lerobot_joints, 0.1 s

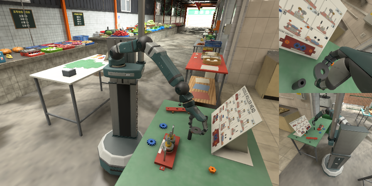R joints -49 67 62 14 0, 538 567 114, 0 0 -100, 66 75 0, 49, tips 15 14 124, 24 79 125, 6 79 125. Torso joints 729. Base. Camera 1241 354 652, -89 -13 -44, -15 99 1
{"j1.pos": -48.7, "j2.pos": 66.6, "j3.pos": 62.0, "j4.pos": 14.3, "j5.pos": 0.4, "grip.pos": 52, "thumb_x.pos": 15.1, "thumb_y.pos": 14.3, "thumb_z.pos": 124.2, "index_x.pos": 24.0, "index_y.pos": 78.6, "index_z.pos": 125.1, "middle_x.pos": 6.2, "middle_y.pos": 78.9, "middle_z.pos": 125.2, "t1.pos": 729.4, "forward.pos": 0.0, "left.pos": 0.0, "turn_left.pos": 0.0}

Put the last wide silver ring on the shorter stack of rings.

{"j1.pos": -44.7, "j2.pos": 62.4, "j3.pos": 68.1, "j4.pos": 12.6, "j5.pos": 0.1, "grip.pos": 36, "thumb_x.pos": 16.1, "thumb_y.pos": 26.3, "thumb_z.pos": 123.2, "index_x.pos": 23.2, "index_y.pos": 72.8, "index_z.pos": 124.3, "middle_x.pos": 6.2, "middle_y.pos": 72.9, "middle_z.pos": 124.2, "t1.pos": 729.5, "forward.pos": 0.0, "left.pos": 0.0, "turn_left.pos": 0.0}
